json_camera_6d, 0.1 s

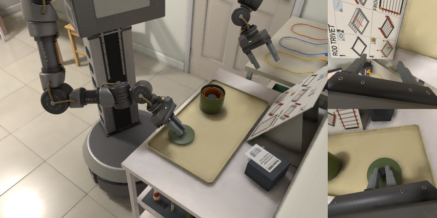R 65 80 1104, 69 68 24, -39 63 -67, 18. L 411 -188 1163, 54 83 13, -51 19 84, 86. Base. Camera 1545, 0 -73 -69
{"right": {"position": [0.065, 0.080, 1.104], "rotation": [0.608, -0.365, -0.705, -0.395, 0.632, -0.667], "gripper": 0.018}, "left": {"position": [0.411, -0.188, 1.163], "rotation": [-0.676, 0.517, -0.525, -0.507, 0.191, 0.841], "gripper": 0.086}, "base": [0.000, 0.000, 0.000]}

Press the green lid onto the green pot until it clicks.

{"right": {"position": [0.065, 0.080, 1.104], "rotation": [0.607, -0.365, -0.706, -0.395, 0.632, -0.667], "gripper": 0.001}, "left": {"position": [0.413, -0.189, 1.162], "rotation": [-0.672, 0.518, -0.529, -0.505, 0.203, 0.839], "gripper": 0.086}, "base": [0.000, 0.000, 0.000]}
